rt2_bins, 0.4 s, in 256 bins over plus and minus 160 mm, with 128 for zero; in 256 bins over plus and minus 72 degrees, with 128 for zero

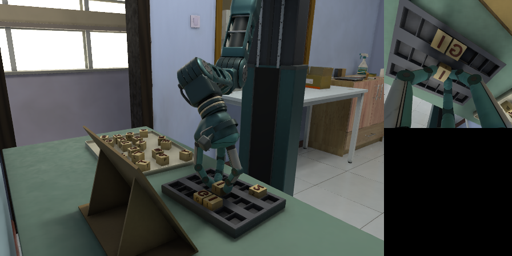R 497 221 43, -2 1 -100, -8 -100 -1, 19, tips 0 -33 153, 9 5 152, -9 5 153. Base. Camera 960 600 332, -69 -68 -27, -70 71 1

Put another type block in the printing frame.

0 128 128 127 128 128 128 226 128 112 131 138 134 131 118 133 130 128 128 128
